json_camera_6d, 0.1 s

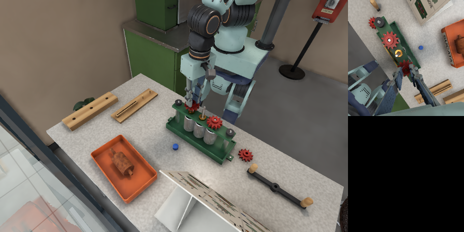R 71 -62 693, -3 67 74, -81 42 -40, 23. Base. Camera 671, 2 -67 -75
{"arm": {"position": [0.071, -0.062, 0.693], "rotation": [0.579, 0.615, -0.535, -0.815, 0.416, -0.404], "gripper": 0.023}, "base": [0.000, 0.000, 0.000]}

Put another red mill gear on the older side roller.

{"arm": {"position": [0.072, -0.058, 0.698], "rotation": [0.579, 0.614, -0.536, -0.815, 0.415, -0.405], "gripper": 0.001}, "base": [0.000, 0.000, 0.000]}
